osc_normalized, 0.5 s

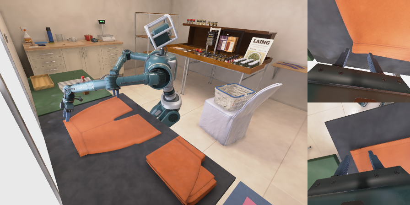R 418 -30 834, -1 2 -100, -65 76 2, 57. L 682 342 837, 24 22 -95, -64 77 2, 55. Base. Camera 96 1182 1487, -2 -86 -51, -100 -1 5

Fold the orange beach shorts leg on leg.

[0.038, -0.001, -0.084, 0.007, 0.014, -0.001, 0.04, 0.032, -0.004, -0.077, -0.011, 0.030, 0.000, 0.05, 0.000, 0.000, 0.000]
